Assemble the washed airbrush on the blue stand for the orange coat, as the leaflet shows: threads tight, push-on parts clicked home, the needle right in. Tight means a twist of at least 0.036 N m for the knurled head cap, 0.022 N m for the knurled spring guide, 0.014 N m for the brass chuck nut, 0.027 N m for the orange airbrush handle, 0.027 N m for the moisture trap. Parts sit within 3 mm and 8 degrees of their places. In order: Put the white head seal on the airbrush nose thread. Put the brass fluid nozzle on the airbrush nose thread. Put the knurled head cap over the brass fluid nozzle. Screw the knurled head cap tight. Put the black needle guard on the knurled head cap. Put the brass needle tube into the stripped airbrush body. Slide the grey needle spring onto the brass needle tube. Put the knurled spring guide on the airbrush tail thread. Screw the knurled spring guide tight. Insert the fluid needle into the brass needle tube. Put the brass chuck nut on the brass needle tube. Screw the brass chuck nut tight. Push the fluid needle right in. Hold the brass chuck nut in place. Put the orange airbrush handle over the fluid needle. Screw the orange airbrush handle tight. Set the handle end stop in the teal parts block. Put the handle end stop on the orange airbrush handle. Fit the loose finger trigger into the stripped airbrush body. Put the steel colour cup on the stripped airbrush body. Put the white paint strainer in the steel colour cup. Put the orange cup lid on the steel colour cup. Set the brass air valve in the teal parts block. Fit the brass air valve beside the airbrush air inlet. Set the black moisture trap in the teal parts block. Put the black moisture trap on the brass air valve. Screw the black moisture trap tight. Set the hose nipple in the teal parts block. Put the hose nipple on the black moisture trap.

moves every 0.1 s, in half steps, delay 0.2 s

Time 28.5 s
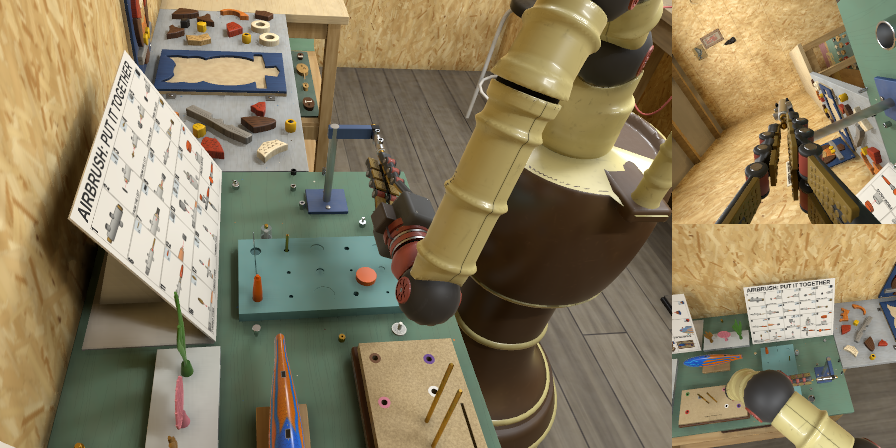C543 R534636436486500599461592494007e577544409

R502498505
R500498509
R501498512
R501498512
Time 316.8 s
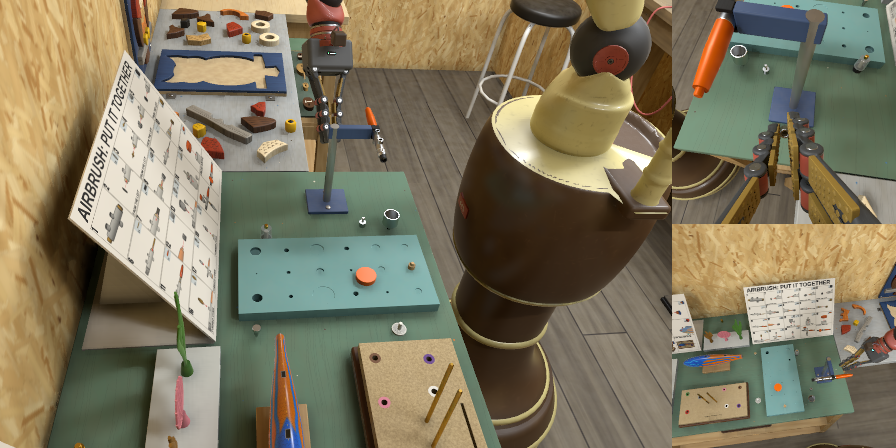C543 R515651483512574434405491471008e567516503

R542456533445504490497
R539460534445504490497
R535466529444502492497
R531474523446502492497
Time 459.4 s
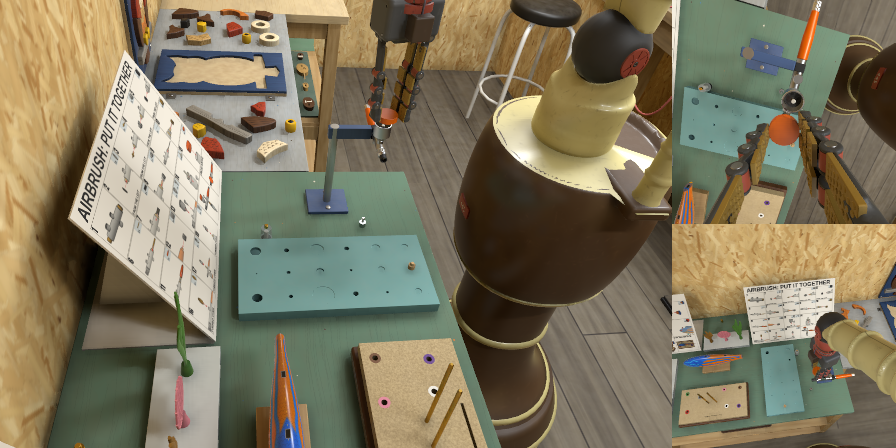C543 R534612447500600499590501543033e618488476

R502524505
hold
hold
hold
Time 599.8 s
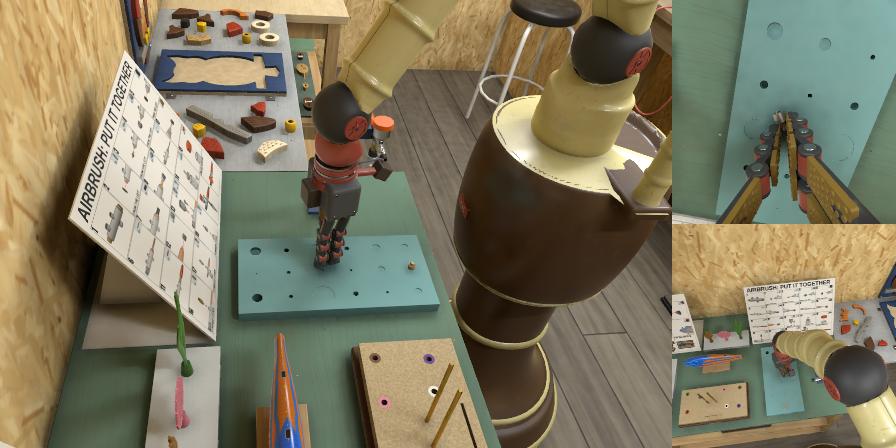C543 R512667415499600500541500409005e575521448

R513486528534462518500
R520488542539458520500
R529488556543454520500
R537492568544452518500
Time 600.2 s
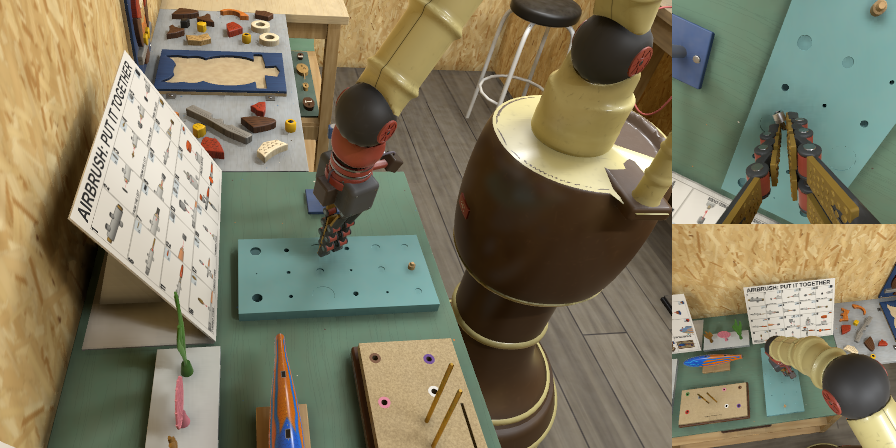C543 R514663419488598516558520421005e581518447

R542496575548452516500
R547500575549452514500
R550504572552452511500
R551506566553454509500
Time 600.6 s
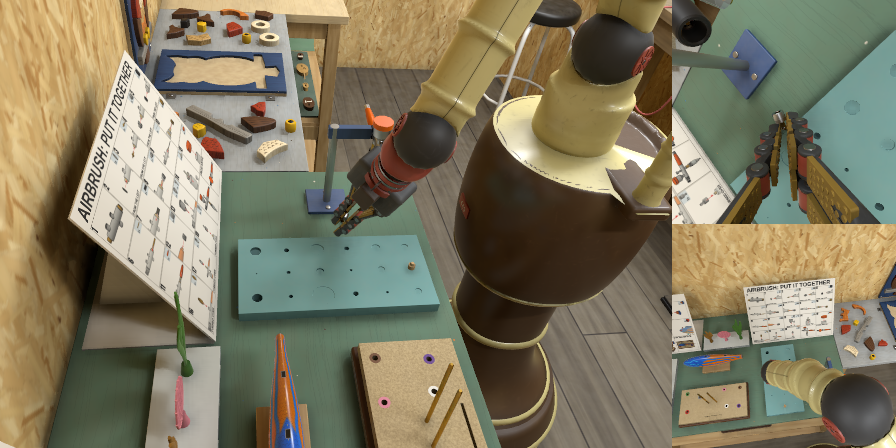C543 R521662432468587538575547454005e590517445

R550506559556458508500
R546504548556460508500
R542502542558462509500
R538500537558464509500
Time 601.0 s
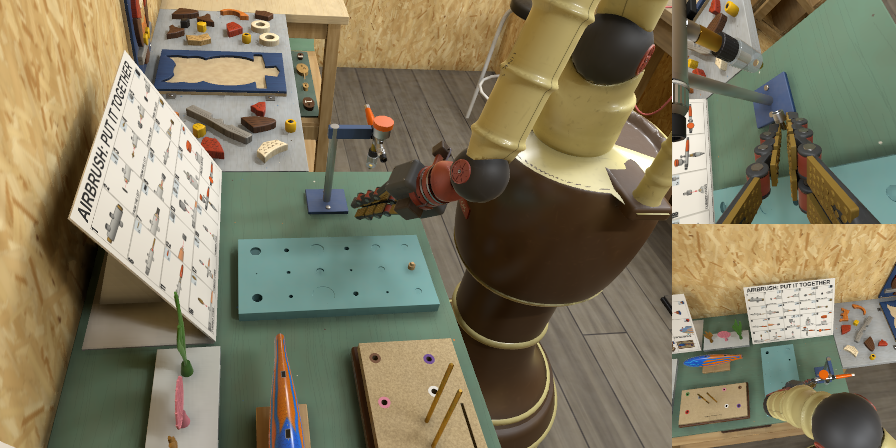C543 R530664444449567553579561499005e596521441

R532498535558466509500
R526496530558468509500
R517494525558470509500
R510492522558472509500
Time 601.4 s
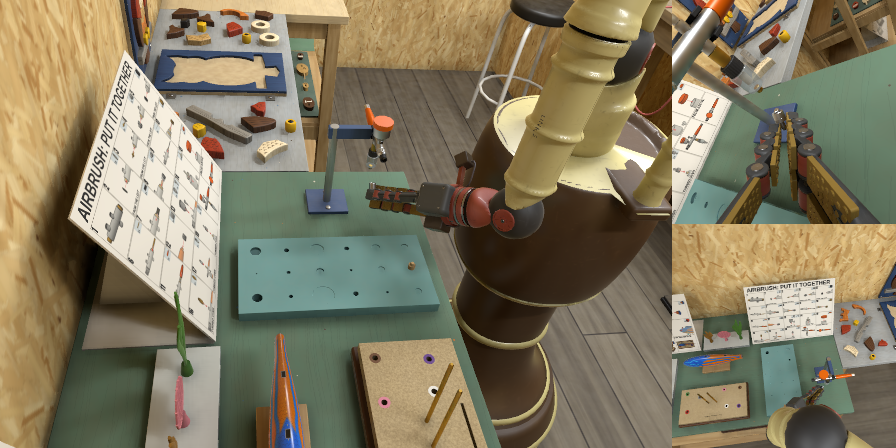C543 R537664450431541559570558542005e599532430

R502492519553476509500
R497492516547480509500
R488492516532486506500
R483490518516492503500
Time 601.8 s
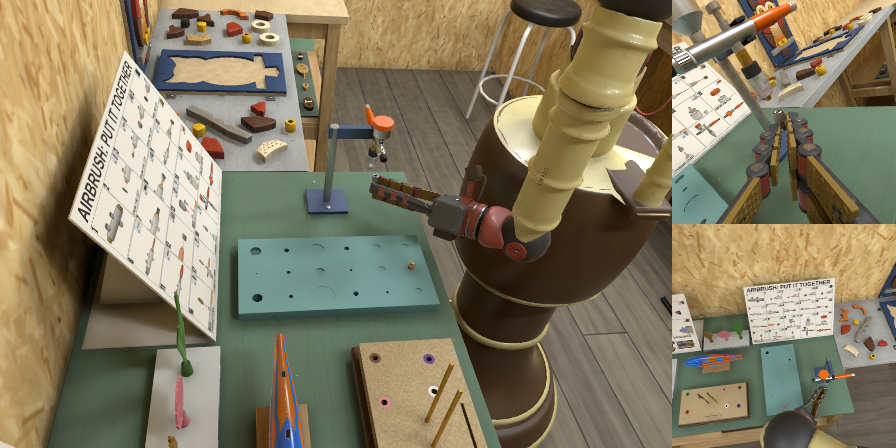C543 R538663454419514556557539572005e598547420

R487492514506498501500
hold
hold
hold
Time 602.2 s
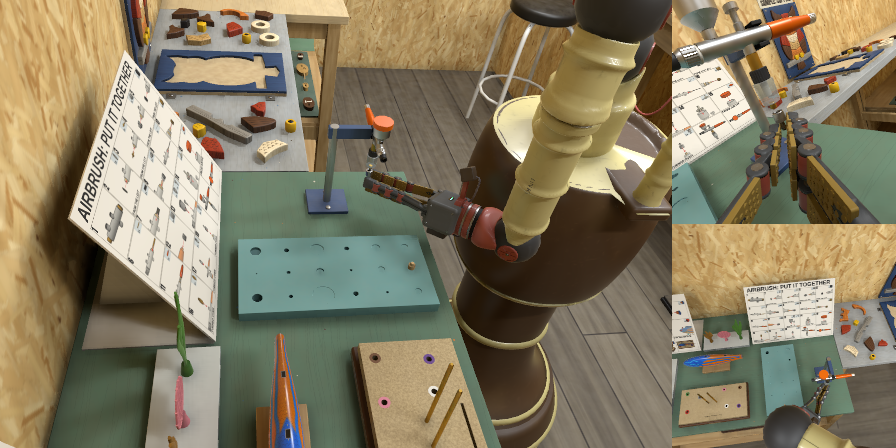C543 R535662456416506553552531579005e594553418

R501498503
hold
hold
R501498503
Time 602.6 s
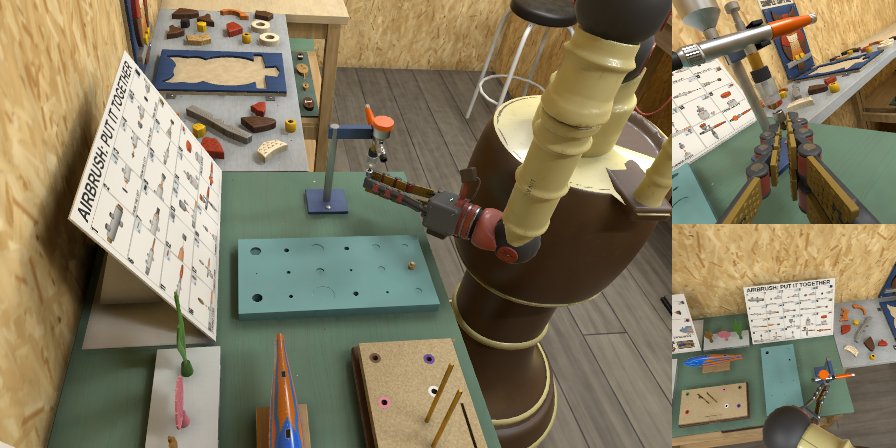C543 R535662456416506553552531579005e594553418

R501498503
hold
R501498503
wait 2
R502496501
R504494500504500500500
R504492500
R504492502
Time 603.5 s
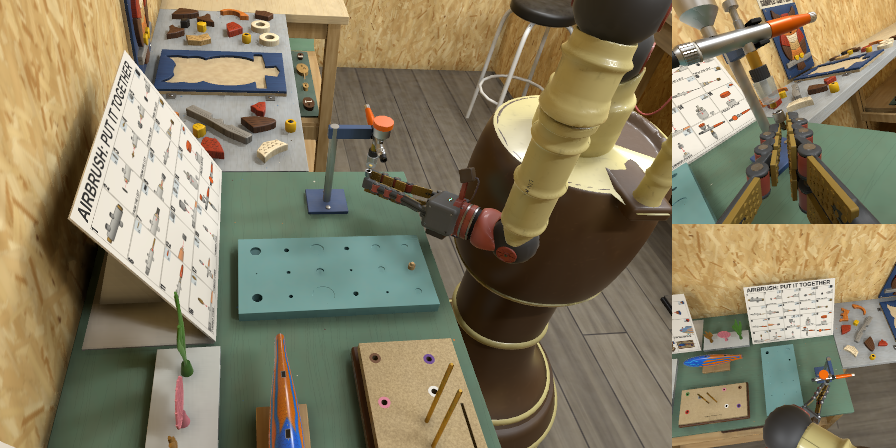C543 R535662457416506554553531579005e594554418

R504492502
R503492504
hold
R501494503
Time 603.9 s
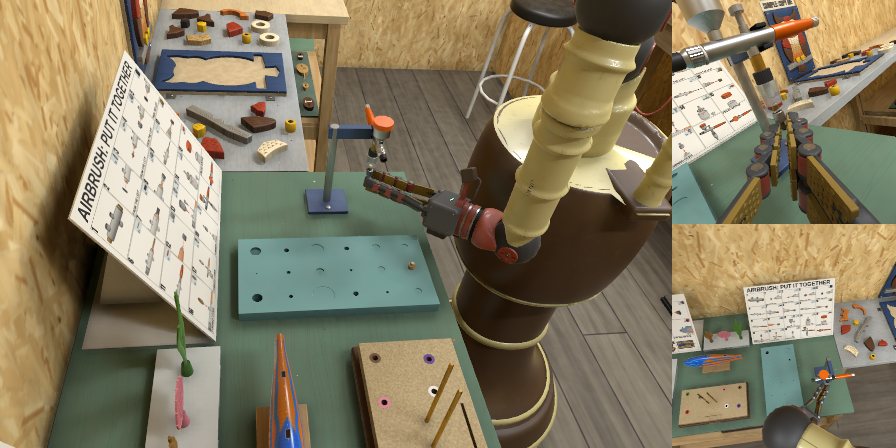C543 R536661456416505554553530580005e594553418

R502494501
R502492501
R502492501
R501492503
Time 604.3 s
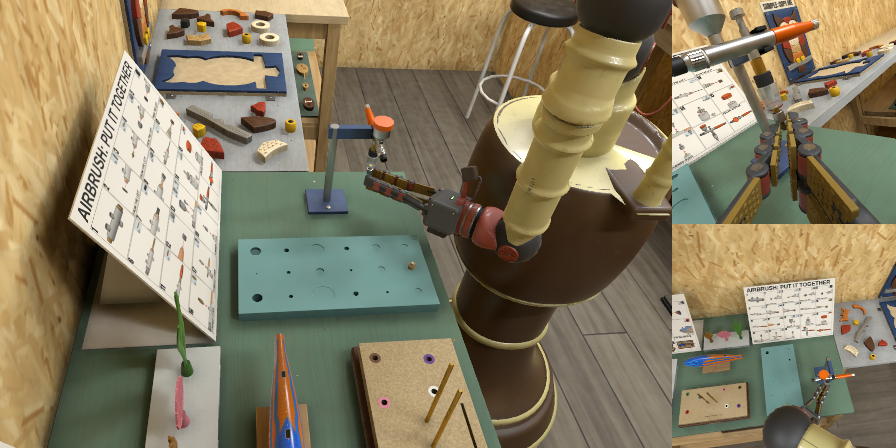C543 R536660456416505554553530580005e594553418

R501492503
hold
R502492501
hold
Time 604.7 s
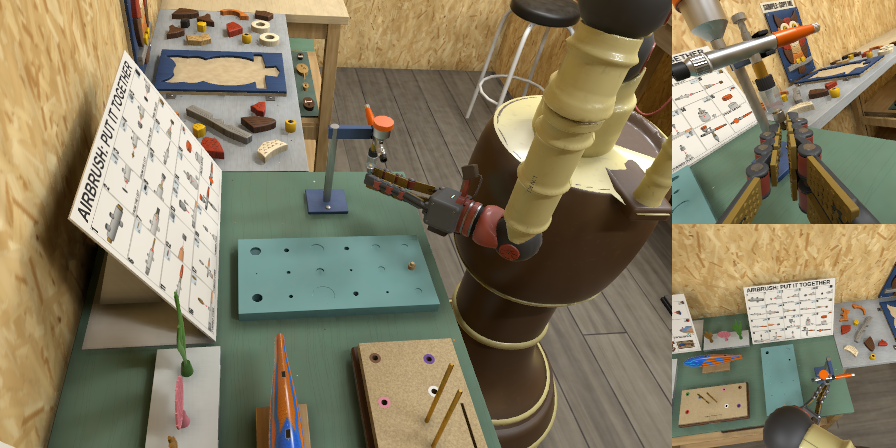C543 R536659456416505554553530580005e594552419

R502492501
hold
R501492503
hold
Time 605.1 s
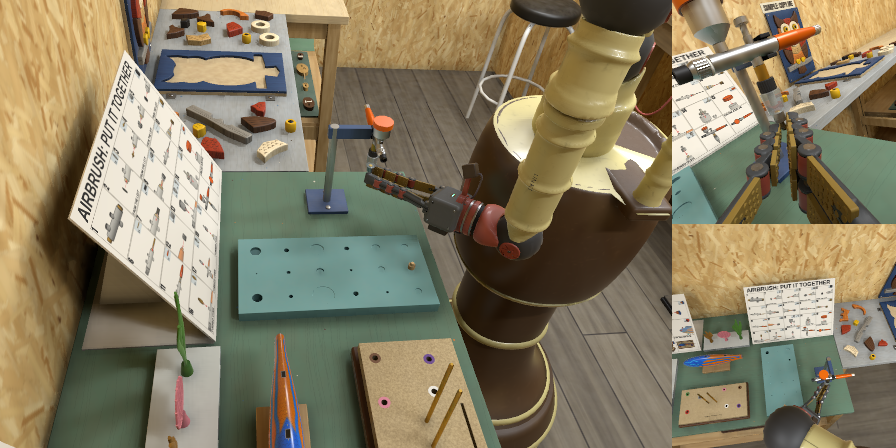C543 R536659456416505554553530580005e595551419

R502496501
hold
hold
hold
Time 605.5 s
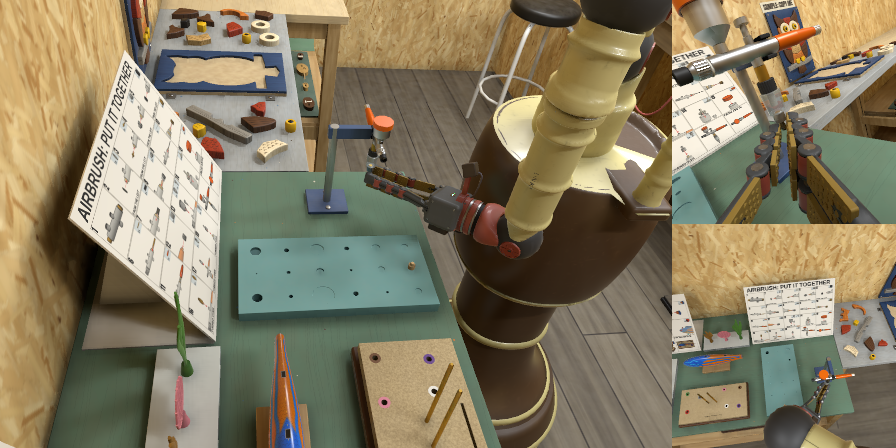C543 R536659456416506554553530580005e595551419

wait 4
R503494504
R503492504502498501500
R501490503
hold
hold
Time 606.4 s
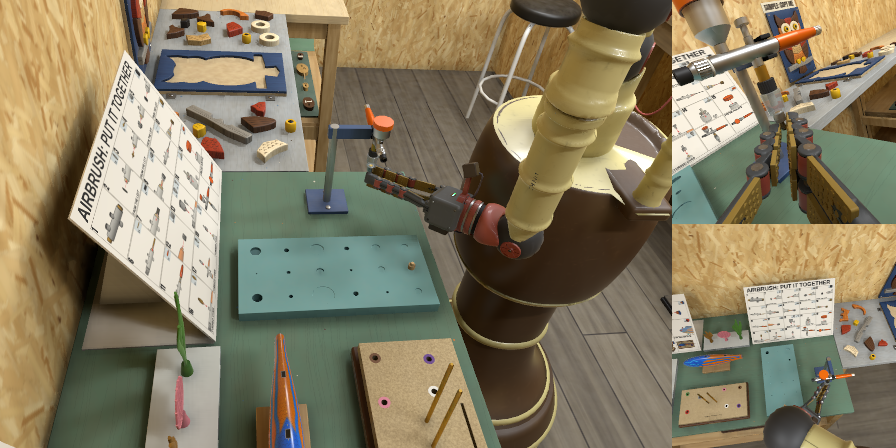C543 R536659456416505553552529580005e595551419

hold
R502490501
R502488501
hold
R501486503
hold
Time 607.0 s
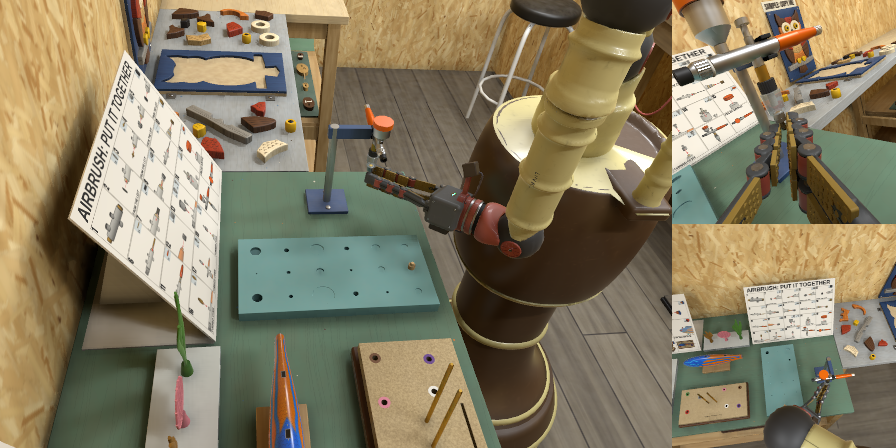C543 R536659456415506553552529580005e595550419

hold
R502496501501500503500
hold
hold
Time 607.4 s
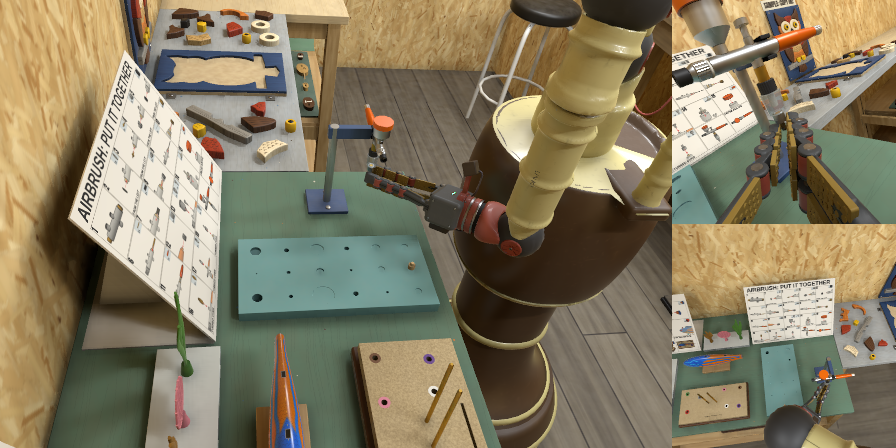C543 R536658456415506553552529580005e595550419

hold
hold
hold
R504496502502500501500
hold
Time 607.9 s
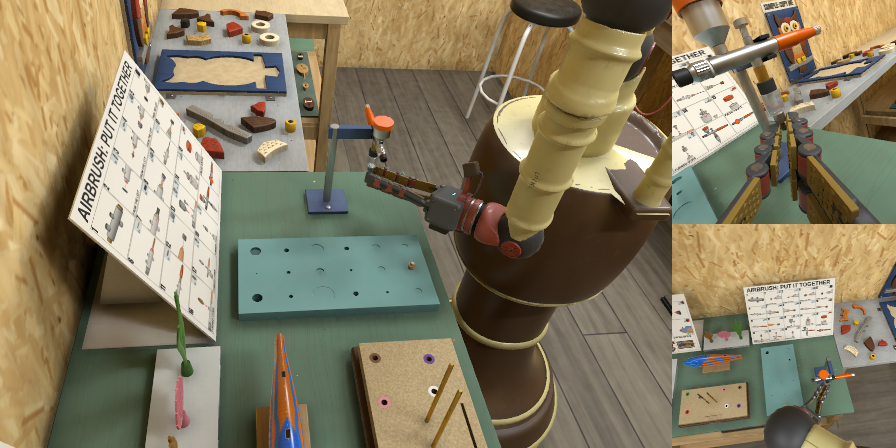C543 R536659456415506553552530580005e595550419

hold
R503496504502500501515
hold
hold
R504496502
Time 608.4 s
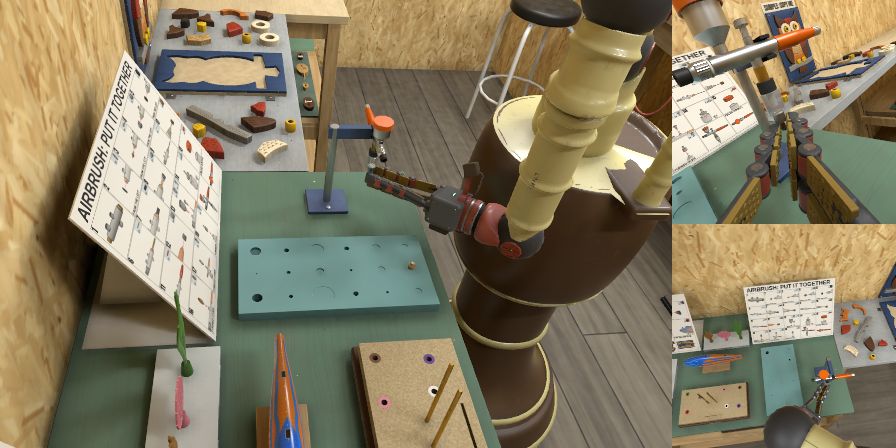C543 R536659456415505553552530580005e595551419

hold
hold
hold
hold
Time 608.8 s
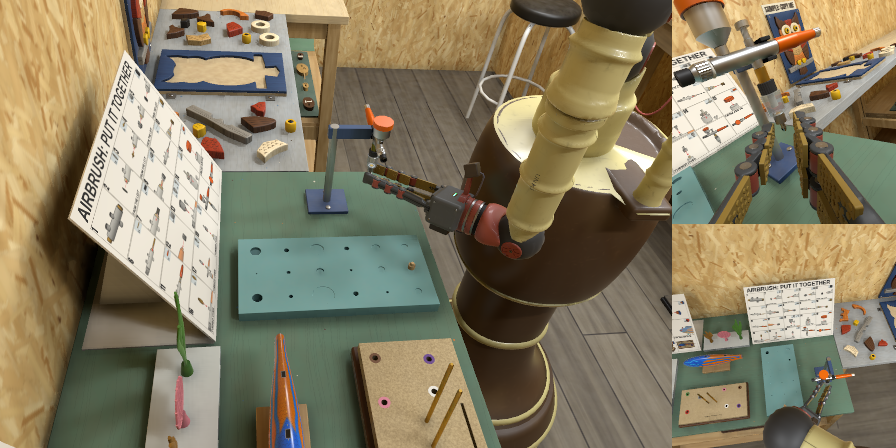C543 R536658456415505553552530580021e595551419

hold
hold
R504496502
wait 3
R514492493
R530488483
R545484475
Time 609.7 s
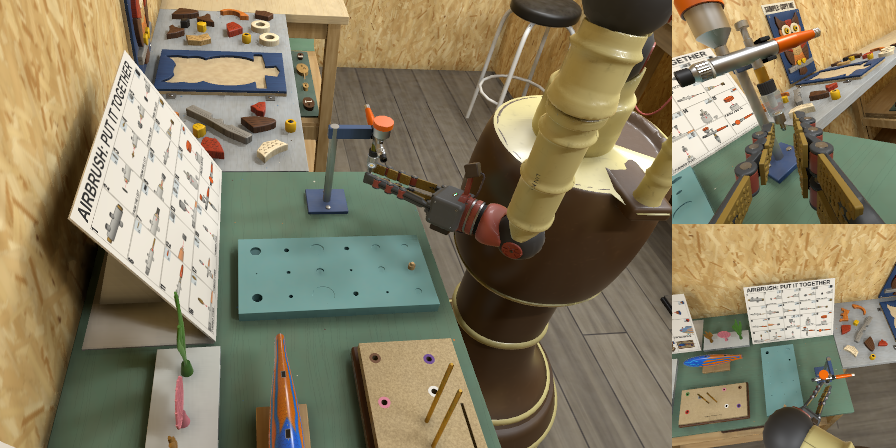C543 R536658456415505553552530580021e595551419

R551484471
R546488473
R537492478
R523496489
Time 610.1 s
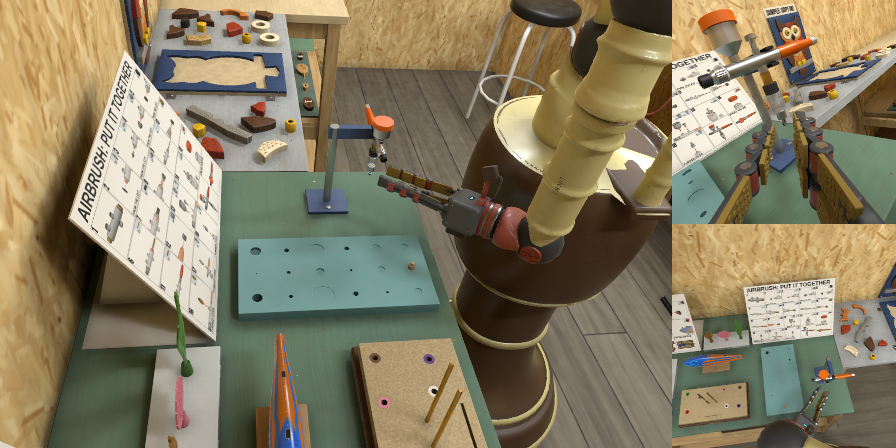C543 R544656451415505553552530580021e604549415

hold
hold
hold
hold
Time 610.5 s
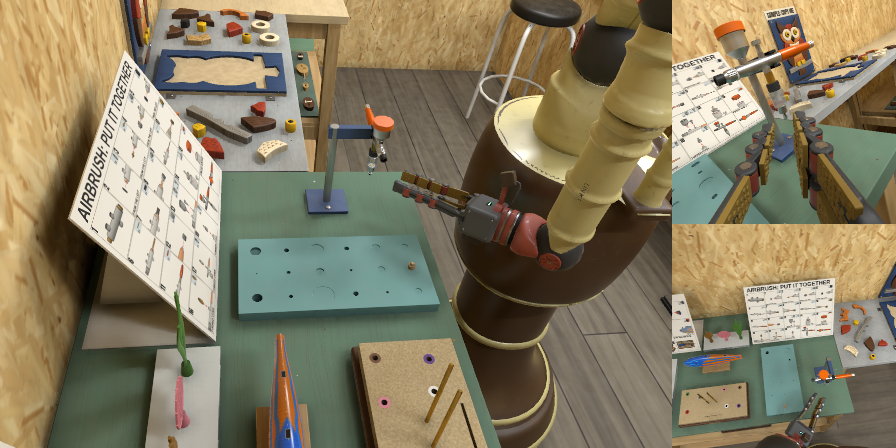C543 R549656448415505553552530580021e609548413

hold
hold
hold
hold
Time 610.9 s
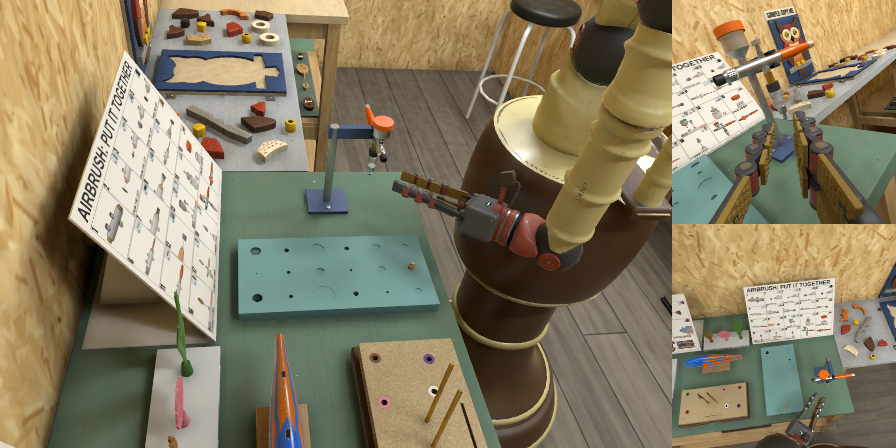C543 R549656448416505553552530580021e609548413

hold
hold
hold
hold
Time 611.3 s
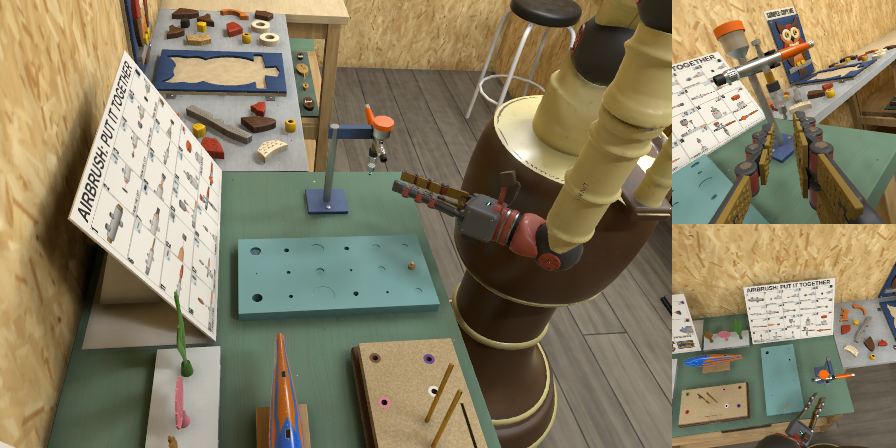C543 R549656448415505553552530580021e609548413

done
